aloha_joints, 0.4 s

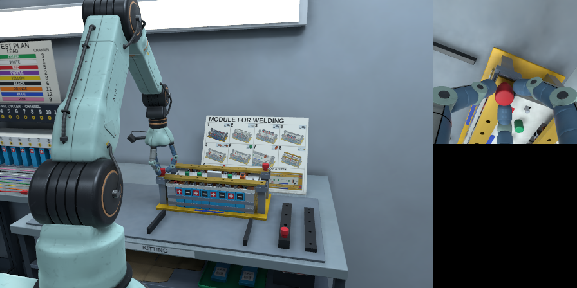R joints -9 23 101 -2 49 18, 470 76 146, -1 0 -100, 99 -13 -1, 24, tips 0 -20 146, 17 10 146, -18 10 146. Torso joints 272. Base. Camera -453 -362 526, 93 24 -28, 25 -97 -3
[-0.158, 0.394, 1.770, -0.030, 0.849, 0.308, 0.17, 0.000, -0.020, 0.146, 0.017, 0.010, 0.146, -0.018, 0.010, 0.146, 0.272, 0.000, 0.000, 0.000]

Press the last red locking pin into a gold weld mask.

[-0.090, 0.320, 1.814, -0.017, 0.877, 0.231, 0.24, 0.000, -0.025, 0.147, 0.021, 0.013, 0.147, -0.022, 0.012, 0.147, 0.272, 0.000, 0.000, 0.000]
